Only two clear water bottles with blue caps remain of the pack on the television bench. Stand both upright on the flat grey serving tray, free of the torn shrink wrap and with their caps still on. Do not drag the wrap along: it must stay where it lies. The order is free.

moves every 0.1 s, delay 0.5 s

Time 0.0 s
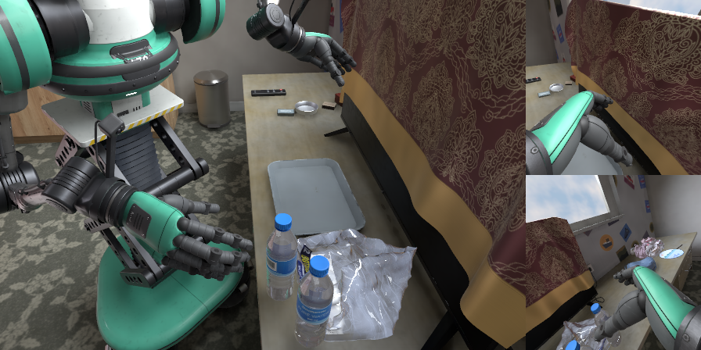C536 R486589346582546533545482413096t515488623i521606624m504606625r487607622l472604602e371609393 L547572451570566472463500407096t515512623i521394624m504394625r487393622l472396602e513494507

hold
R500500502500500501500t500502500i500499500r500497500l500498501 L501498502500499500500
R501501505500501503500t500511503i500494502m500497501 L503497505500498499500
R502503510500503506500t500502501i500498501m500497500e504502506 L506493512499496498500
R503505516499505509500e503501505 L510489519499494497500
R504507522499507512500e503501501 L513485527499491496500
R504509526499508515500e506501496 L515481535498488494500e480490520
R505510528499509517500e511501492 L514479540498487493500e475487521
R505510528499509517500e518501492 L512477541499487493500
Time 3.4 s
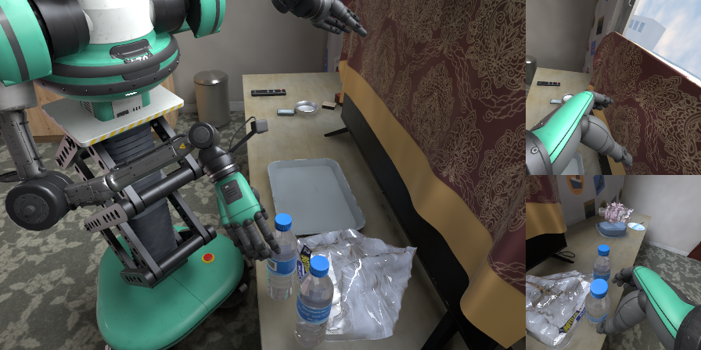C536 R504628377545589508518500402080t515499625i521593625m504594625r488594622l472595607e396607382 L558554484585552497496500400096t515512623i521394624m504394625r487393622l472396602e496490528

hold
Ri500501500
Rt500505500i500493500m500495500r500495500l501489502
Ri500493500
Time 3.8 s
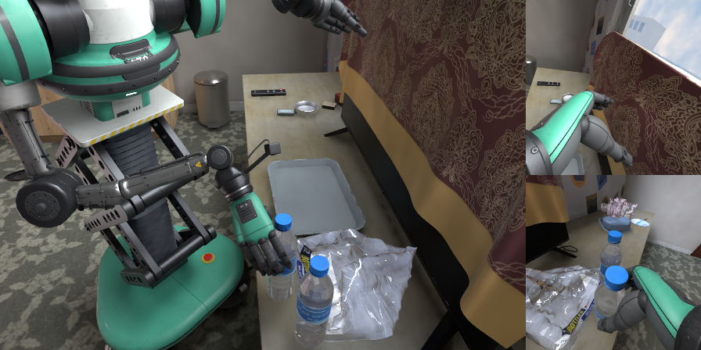C536 R509638378545589508518500402074t515503625i521591626m504592625r488594622l472595607e399607384 L558554484585552497496500400096t515512623i521394624m504394625r487393622l472396602e496490528

R500500500t500505500i500494500m500495500r500495500l500490501
Rt500505500i500494500m500495500r500495500l500494500
Rt500505500i500494500m500495500r500495500l500494500
Rt500505500i500494500m500495500r500495500l500494500
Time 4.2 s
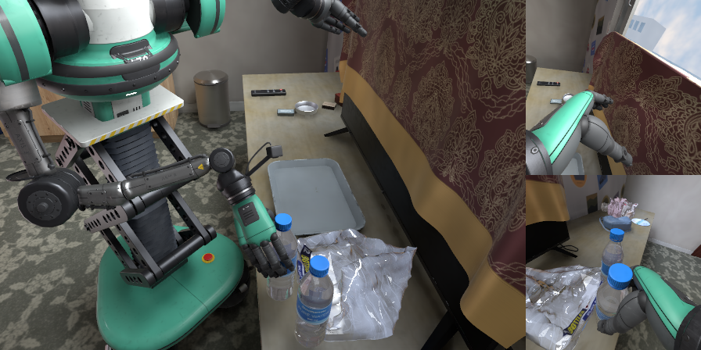C536 R510638378546589508518500402076t515501624i521592625m504592625r488593622l472592608e399607384 L558554484585552497496500400096t515512623i521394624m504394625r487393622l472396602e496490528

Rt499500500i500499500m500495500r500495500l500494500
Rt500501500m500499500r500494500l500502500
Rt501517499i500492500m500497499r500494500
Rt502534494i500483498m500493498
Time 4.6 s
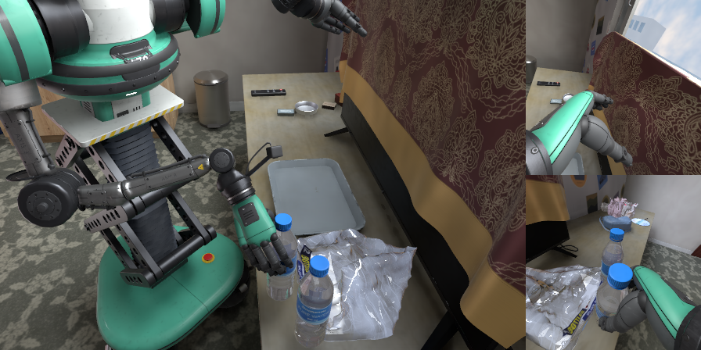C536 R510638378546589508518500402061t515508624i521583625m504585625r488586622l473580609e399607384 L558554484585552497496500400096t515512623i521394624m504394625r487393622l472396602e496490528

Rt503543489i499477496m500489497l500501500
Rm500488498
R500498499t504541488i499474495m500485497r500494499l500497500
R500495499t504541489
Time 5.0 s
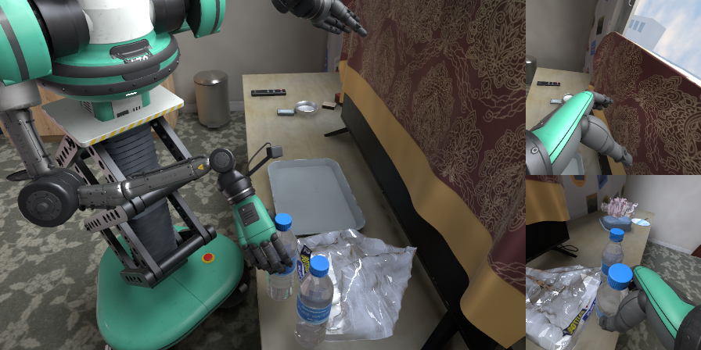C536 R510638378546589508518500402059t515509624i521582625m504583625r488579622l473579609e399607384 L558554484585552497496500400096t515512623i521394624m504394625r487393622l472396602e496490528

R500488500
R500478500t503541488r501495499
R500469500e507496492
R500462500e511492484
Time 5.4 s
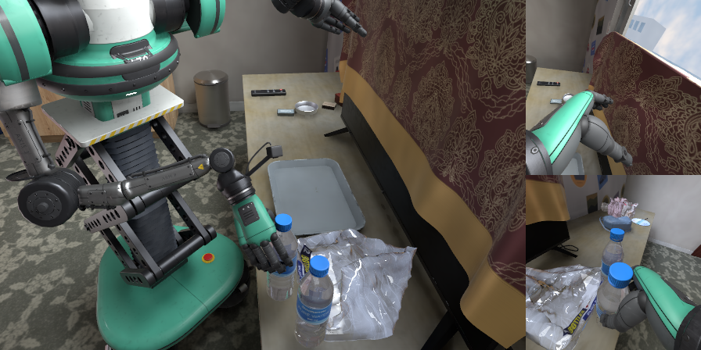C536 R510638378546589508518500402056t515512624i521582625m503583625r487578622l473579609e399607384 L558554484585552497496500400096t515512623i521394624m504394625r487393622l472396602e496490528

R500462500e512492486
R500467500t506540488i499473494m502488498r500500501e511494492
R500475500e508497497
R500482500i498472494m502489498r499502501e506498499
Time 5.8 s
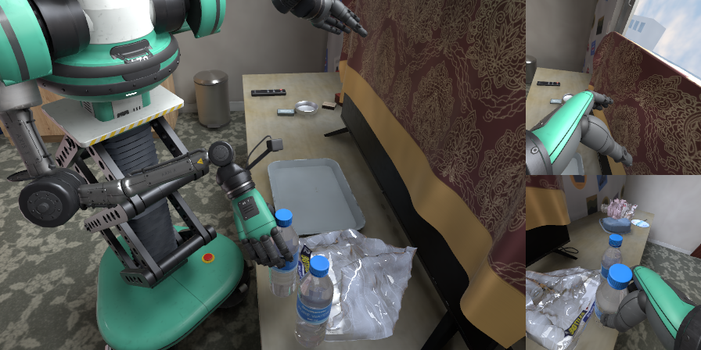C536 R510631378546589508518500402054t514513624i522582625m503581625r488573621l473577609e400607383 L558554484585552497496500400096t515512623i521394624m504394625r487393622l472396602e496490528

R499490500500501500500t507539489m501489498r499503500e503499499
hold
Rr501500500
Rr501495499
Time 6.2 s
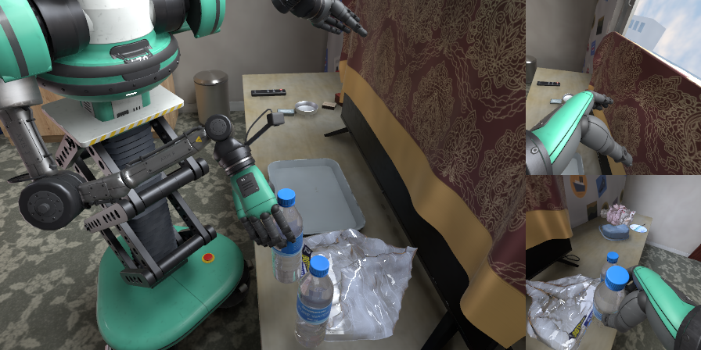C536 R510618378546589508518500402053t513514624i523583626m504581625r488572621l473577609e405604379 L558554484585552497496500400096t515512623i521394624m504394625r487393622l472396602e496490528

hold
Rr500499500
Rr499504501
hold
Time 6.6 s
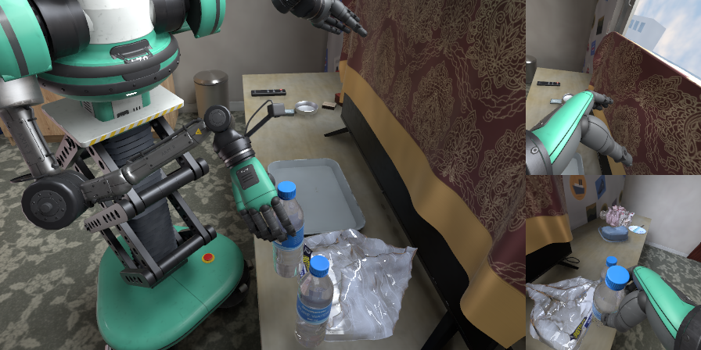C536 R509616378546589508517500401053t514513624i522583625m504580625r487575621l473577609e405604379 L558554484585552497496500400096t515512623i521394624m504394625r487393622l472396602e496490528

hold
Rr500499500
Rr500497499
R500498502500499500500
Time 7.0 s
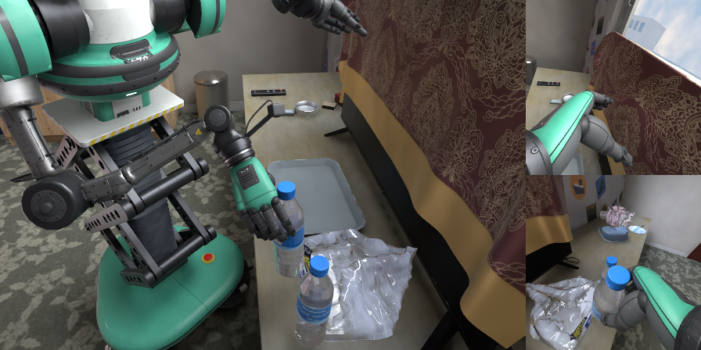C536 R510616378546589508517500401053t515513624i522583625m503580625r488572621l473577609e405604379 L558554484585552497496500400096t515512623i521394624m504394625r487393622l472396602e496490528

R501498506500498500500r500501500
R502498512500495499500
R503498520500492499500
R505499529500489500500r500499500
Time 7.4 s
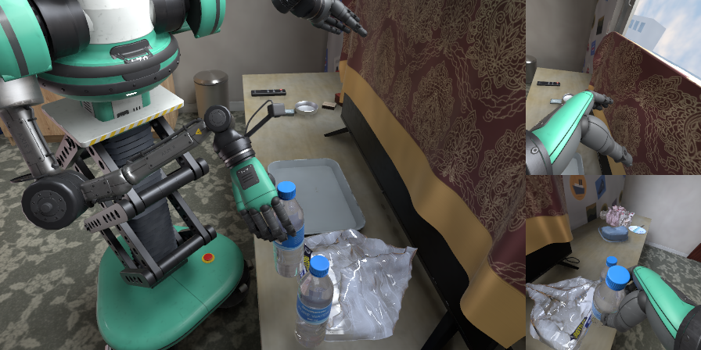C536 R510616378546589508517500401053t515513624i522583625m503580625r487573621l473577609e405604379 L558554484585552497496500400096t515512623i521394624m504394625r487393622l472396602e496490528

R507499539501485500500
R508499545501482500500e506499504
R509499549500481500500t506540488r500501500e508498504
R510499549500481499500e511498506
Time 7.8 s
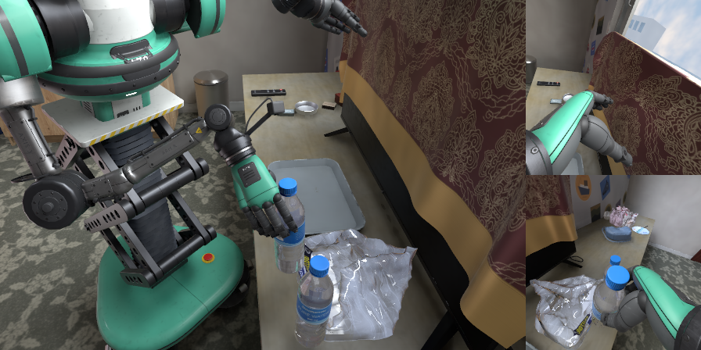C536 R511616383545589511524500403053t515513624i522583625m503580625r487574621l473577609e406604379 L558554484585552497496500400096t515512623i521394624m504394625r487393622l472396602e496490528

R510499550500480499500e511499508
R509500549501480500500r500499500e512498508
R509500547501480500500e513497507
R509501545501481500500e514496507
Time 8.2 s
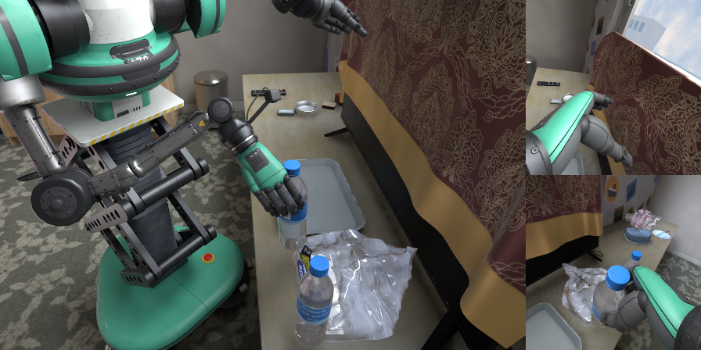C536 R514616401541589521546500411053t515513624i522583625m503580625r487573621l473577609e408604382 L558554484585552497496500400096t515512623i521394624m504394625r487393622l472396602e496490528

R509502545500481499500m501490498r500501500e515495507
R510504547500481499500e521488500
R511507551501481499500e530481493
R511510552501481500500r500499500e535475492
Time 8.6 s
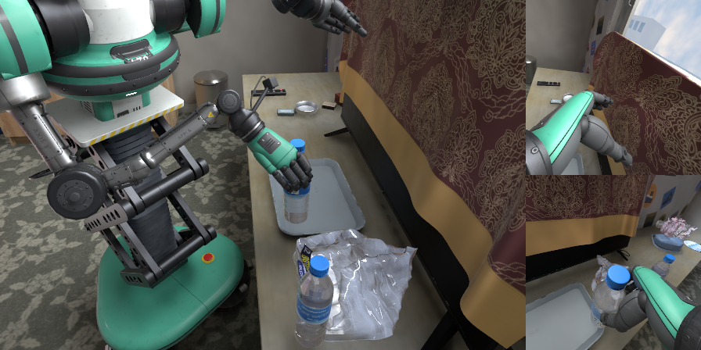C536 R518617422533589532569500428053t515513624i521583625m503580625r487573621l473577609e414603385 L558554484585552497496500400096t515512623i521394624m504394625r487393622l472396602e496490528

R510512551501481500500e537472495
R510512545501482500500e534471500
R508514536501485500500r500501500e525479506
R505516524501490500500e513490510
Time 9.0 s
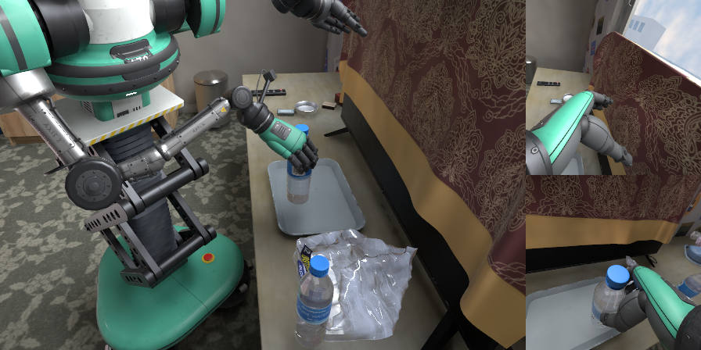C536 R523620443523589540587500450053t515513624i521583625m503580625r487574621l473577609e423598386 L558554484585552497496500400096t515512623i521394624m504394625r487393622l472396602e496490528

R502521512e502501510
R500522503r500499500e497505507
R500518500500500499500
R500513499
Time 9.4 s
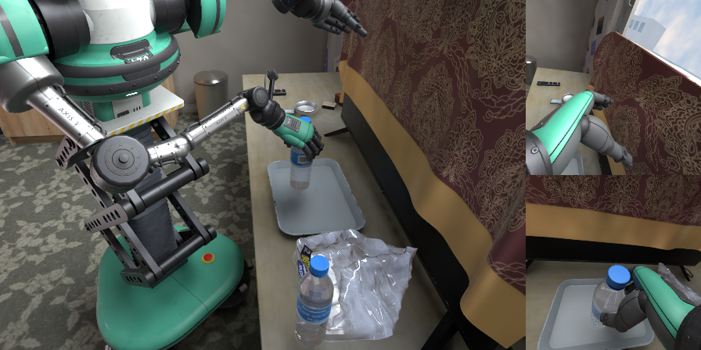C536 R527626463512589545597500474053t516513624i521583625m503580625r487573621l473577609e437588386 L558554484585552497496500400096t515512623i521394624m504394625r487393622l472396602e496490528

R499509499m502490499r500501500
R499511498t502540488m502491499r500502500
hold
Rt500539489r500499500
